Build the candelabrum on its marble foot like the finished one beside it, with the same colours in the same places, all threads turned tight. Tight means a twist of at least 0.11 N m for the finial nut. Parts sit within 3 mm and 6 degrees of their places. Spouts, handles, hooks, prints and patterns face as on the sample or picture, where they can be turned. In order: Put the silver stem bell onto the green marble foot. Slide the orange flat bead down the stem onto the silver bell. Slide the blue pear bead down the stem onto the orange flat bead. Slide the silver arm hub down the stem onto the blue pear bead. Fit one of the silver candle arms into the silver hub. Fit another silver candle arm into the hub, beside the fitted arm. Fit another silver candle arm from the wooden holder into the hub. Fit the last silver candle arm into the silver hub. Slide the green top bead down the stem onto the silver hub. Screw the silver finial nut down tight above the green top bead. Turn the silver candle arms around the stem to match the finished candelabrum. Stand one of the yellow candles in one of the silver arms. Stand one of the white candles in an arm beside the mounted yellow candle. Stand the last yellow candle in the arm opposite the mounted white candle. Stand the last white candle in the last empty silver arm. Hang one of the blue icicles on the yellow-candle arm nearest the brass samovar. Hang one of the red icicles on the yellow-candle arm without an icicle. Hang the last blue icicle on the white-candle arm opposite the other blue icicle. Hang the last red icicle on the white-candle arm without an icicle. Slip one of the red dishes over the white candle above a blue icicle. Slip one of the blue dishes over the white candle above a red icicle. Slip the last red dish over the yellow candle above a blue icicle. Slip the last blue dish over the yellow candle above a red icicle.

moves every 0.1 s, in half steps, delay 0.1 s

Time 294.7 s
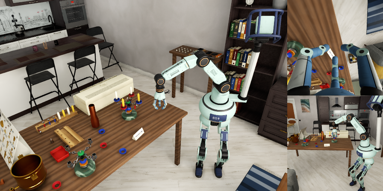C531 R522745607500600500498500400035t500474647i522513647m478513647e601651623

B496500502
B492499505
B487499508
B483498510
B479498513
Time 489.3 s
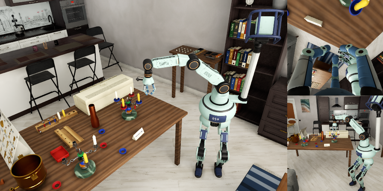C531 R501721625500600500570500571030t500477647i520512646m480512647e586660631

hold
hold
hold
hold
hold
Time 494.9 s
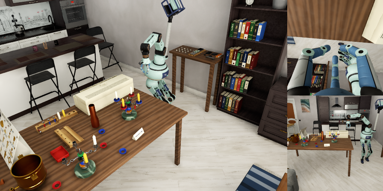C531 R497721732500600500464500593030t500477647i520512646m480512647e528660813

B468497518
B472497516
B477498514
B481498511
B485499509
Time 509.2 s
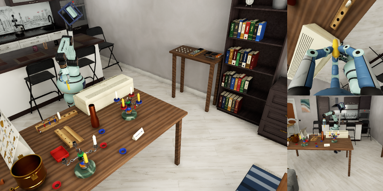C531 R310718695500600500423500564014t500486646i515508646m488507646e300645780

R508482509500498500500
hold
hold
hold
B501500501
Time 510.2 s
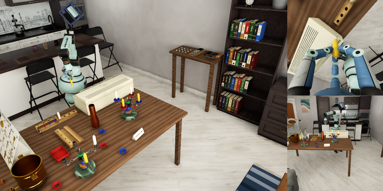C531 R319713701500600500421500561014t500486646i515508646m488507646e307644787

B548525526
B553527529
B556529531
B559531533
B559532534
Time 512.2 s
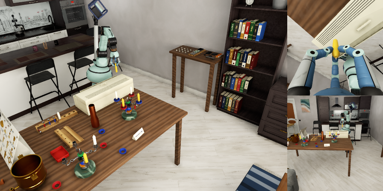C531 R418713769500600500412500547014t500486646i515508646m488507646e393644852

B561511442
B560511443
B554511448
B546510455
B536507465
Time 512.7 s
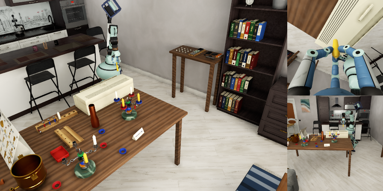C531 R420713774500600500423500563014t500486646i515509646m488508646e409644859

B524505477
B511502489
hold
hold
hold
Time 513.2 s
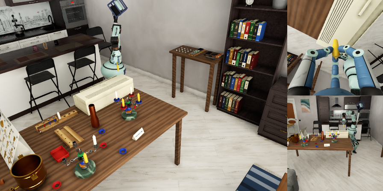C531 R421713775500600500428500569014t500486646i515509646m488508646e417644861

hold
hold
hold
hold
hold
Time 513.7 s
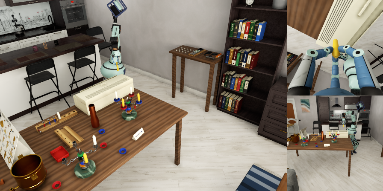C531 R420713775500600500428500569014t500486646i515509646m488508646e416644861

hold
B501500499
B505500497
B509500495
B514500493
B518500490
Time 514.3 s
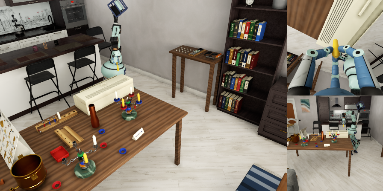C531 R421713775500600500428500570014t500486646i515509646m488508646e418644861

B522499487
B526499485
B530500483
B533500481
B537499479
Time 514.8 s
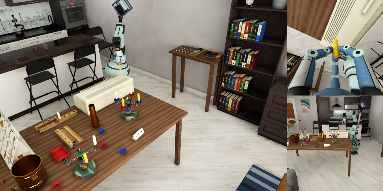C531 R428713774500600500432500574014t500486646i515509646m488508646e428644861

B541499477
B544499475
B548498473
B551498471
B555498469
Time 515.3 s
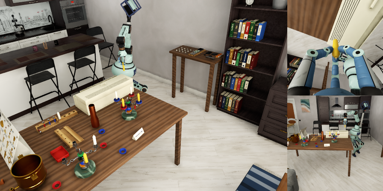C531 R439713772500600500439500580014t500486646i515509646m488508646e446644858

B557498467
B559498466
B562498465
B564498463
B566497462
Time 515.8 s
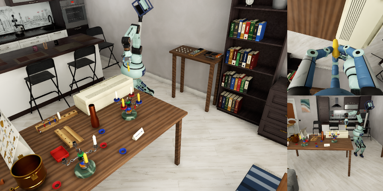C531 R453713767500600500450500587014t500486646i515509646m488508646e471644851

B568497461
B570497460
B572497459
B573497459
B575497458
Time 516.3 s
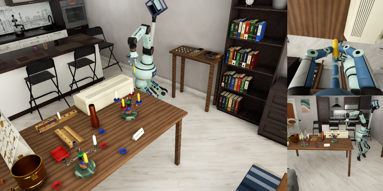C531 R468713758500600500464500593014t500486646i515509646m488508646e498644840

B574497458
B575497457
B576497457
B575497457
B576496457
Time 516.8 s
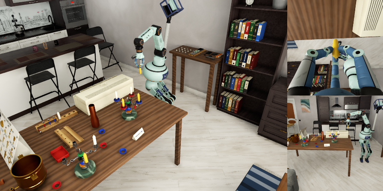C531 R484713747500600500479500598014t500486646i515509646m488508646e527644822

B575496457
B575497457
B574497457
B572497459
B572497460
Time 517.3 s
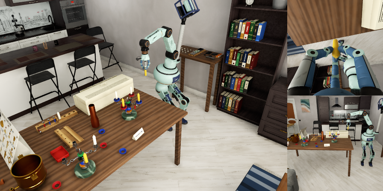C531 R497713733500600500495500600014t500486646i515509646m488508646e551644801

B570497460
B569497461
B567498462
B564498463
B562498464
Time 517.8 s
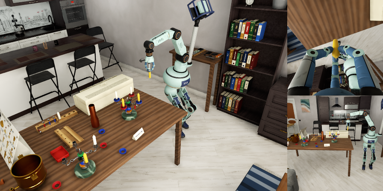C531 R507713719500600500510500599014t500486646i515509646m488508646e571644777

B559498466
B557498468
B553498470
B551498471
B548498473
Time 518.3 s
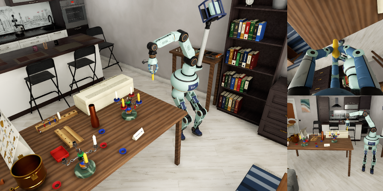C531 R513713706500600500522500597014t500486646i515509646m488508646e585644756

B544499475
B540499477
B537499479
B533499481
B530500483
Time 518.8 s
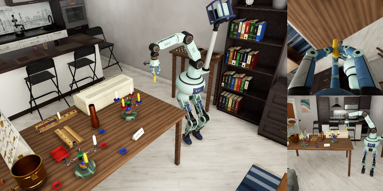C531 R517713697500600500531500595014t500486646i515509646m488508646e593644739

B525500486
B521500488
B517500490
B513500492
B509500495
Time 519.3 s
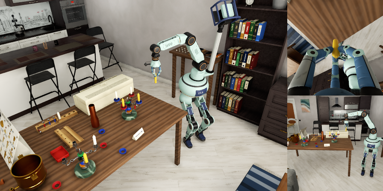C531 R519713691500600500535500593014t500486646i515509646m488508646e597644729

Rt501510495m517492490 B505500497
hold
hold
hold
hold
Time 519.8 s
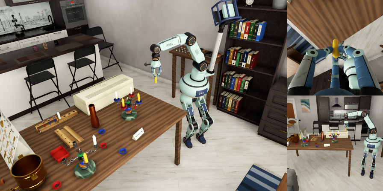C531 R519713691500600500536500593014t500486646i515508646m488508646e597644727

hold
B501500499
B505501495
B511501489
B518502483
B524503477
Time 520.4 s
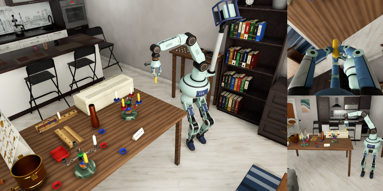C531 R519713691500600500538500592014t500486646i515508646m488508646e598644726

B530503472
B535503467
B541504462
B546504457
B550504453
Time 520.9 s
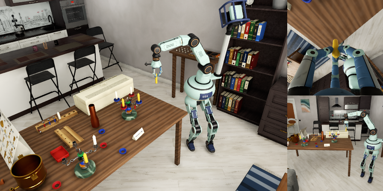C531 R521713689500600500549500587014t500486646i515508646m488508646e603644716

B554504449
B557504445
B561505442
B565505438
B569505435
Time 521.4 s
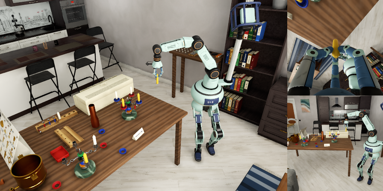C531 R523713687500600500566500575014t500486646i515508646m488508646e608644696

B570504434
B571504433
B573504431
B573505430
B573505430
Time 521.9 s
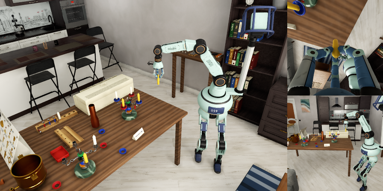C531 R524713682500600500583500556014t500486646i515508646m488508646e609644670

B574505430
B573504432
B571504433
B568504435
B566505437
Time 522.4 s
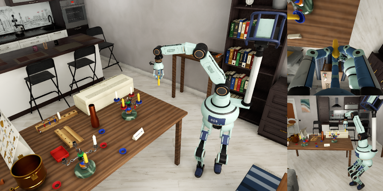C531 R524713678500600500594500533014t500486646i515508646m488508646e604644644

B564505439
B561505442
B557504446
B553504450
B548504454
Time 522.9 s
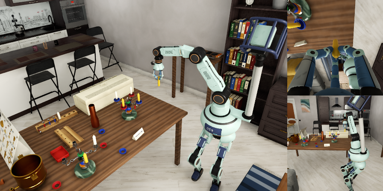C531 R524713674500600500599500511014t500486646i515508646m488508646e594644624

B544504458
B538504463
B533503469
B527503474
Rt501510496i481492490 B522502479
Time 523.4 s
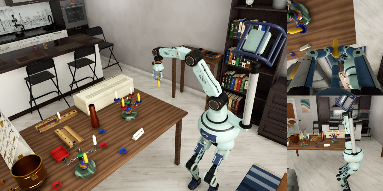C531 R523713672500600500600500496014t500486646i515508646m488508646e583644610

B516502485
B510501491
hold
B504499502
B510497507
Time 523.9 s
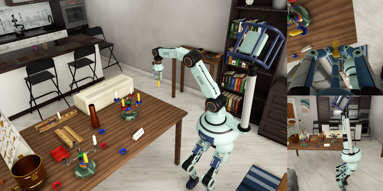C531 R523713672500600500600500493014t500486646i514509646m488508646e581644608

B519494513
B527492518
B533490523
B540488527
B546486531
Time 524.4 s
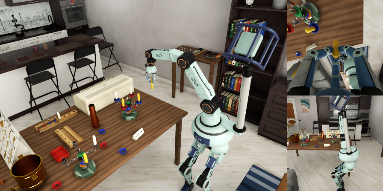C531 R505713660500600500600500500014t500486646i514509646m488508646e569644602

Rt501510495 B552485535
B556484539
B560483542
B563482544
B566481545
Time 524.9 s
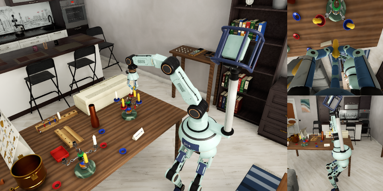C531 R465713630500600500599500514014t500486646i514509646m488508646e539644582

B568480547
B569480547
B569481547
B568481546
B565481545
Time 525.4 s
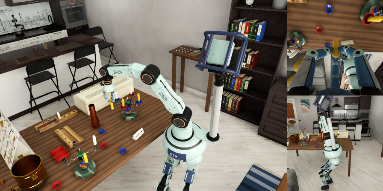C531 R423713585500600500595500531014t500486646i514509646m488508646e504644551

B564482544
B559483541
B555484538
B550485535
B544487530
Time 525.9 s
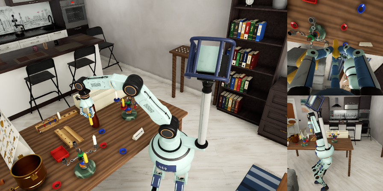C531 R393713540500600500589500545014t500486646i514509646m488508646e478644518

B538489526
B531491522
B524492517
B517494512
B509497506
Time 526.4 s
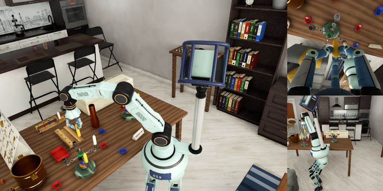C531 R380713513500600500585500553014t500486646i514509646m488508646e465644497

hold
hold
hold
hold
hold
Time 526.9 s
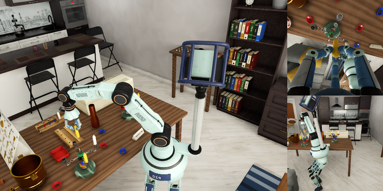C531 R379713512500600500585500553014t500486646i514509646m488508646e464644495

hold
hold
R490510488500502500500
R478520474500504500500
R465534456500506500500
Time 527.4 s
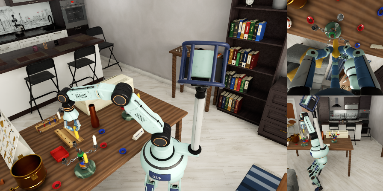C531 R378715510500600500585500553014t500486646i514509646m488508646e463644494

R453542445500508500500
R447548436500508500500
R447548436501508502500
R451546439501508502500
R458540446498508501500
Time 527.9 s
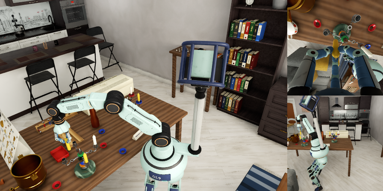C531 R365726494500600501589499546014t500486646i514509646m488508646e452653490

R468530461498506501500
R479518475
R490508488500502500500
R498502497
hold
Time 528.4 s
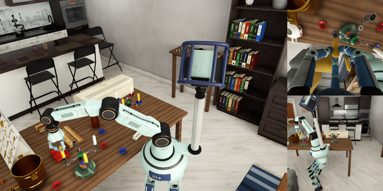C531 R359732486500600501590499543014t500486646i514509646m488508646e445661487

hold
hold
hold
R499500503t501510495i482491490
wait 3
R489512505502500499500t501516491i475487483m524489484
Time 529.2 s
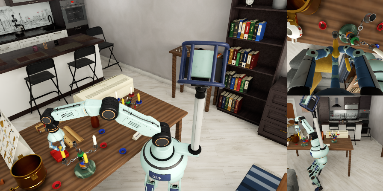C531 R359732487500600501590499543014t500486646i515509646m488508646e445661487

R478526507505500497500t501518490i473486481m526487482
R480530506t501518490
R491528504t501518490
R498522501500500500500t501518490i472486481
R502520499t501518490
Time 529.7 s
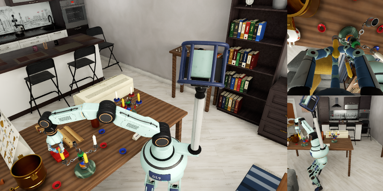C531 R356739488502600503590497543013t500487646i514509646m488508646e441667487

R500520500t501518490
R501522502t501517490i473486481m526487481
R501526502t501517490
R500526500t501517490m526487482
R500526500t501517490
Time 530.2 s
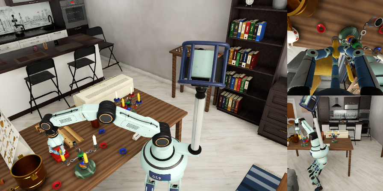C531 R356743488502600503590497543013t500487646i514509646m488508646e440667487

R501526502t501517490
R501524502t501517490
R500524500t501517490
Rt501517491
Rt501517491
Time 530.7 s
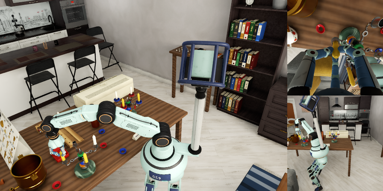C531 R356746488501600503590498543013t500487645i514508646m488508646e440668487

Rt501517491
Rt501517491
Rt501517491
R500506500t501517491
R500496500t501513493i479490487m520490488
R500496500t500505498i492496497m507496497
Rt500499500i501500500m499500500
Rt500497500i502501500m498501500
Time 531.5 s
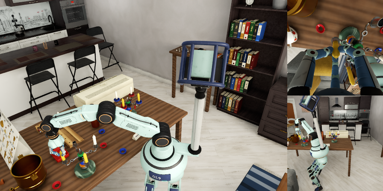C531 R356745488502600503590497542015t500486646i515509646m487508646e440668487

Rt500497499i502501499m498502499
hold
Rt500499500i501501500
hold
Rt500498501i499500501m498500501
Ri500500501
Rt500498501m498500501
hold
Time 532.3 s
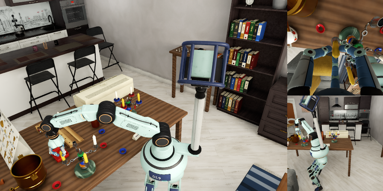C531 R356745488502600503590497543023t500480647i518510647m483510646e440668487

Rt500499500m499501500
R500496500t500499500
R500482500
R500462500t500497500i502501500m497501500
R503438501500498500500m497501500
R506424501500496500500
R507432500498484501500i501501500
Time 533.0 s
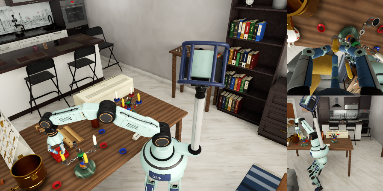C531 R356735488502600503590497543028t500477647i519511647m481511646e442665487

R508450502496474500500
R508462502496472500500
R508470502498474501500
R504478500498480501500
R504484500498486501500
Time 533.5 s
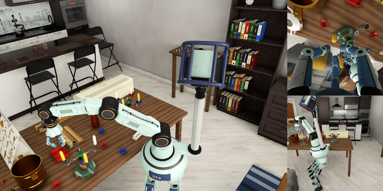C531 R358724489500600501580499561030t500477647i520512647m480511646e445661488

hold
hold
hold
hold
B498501499
B493502495
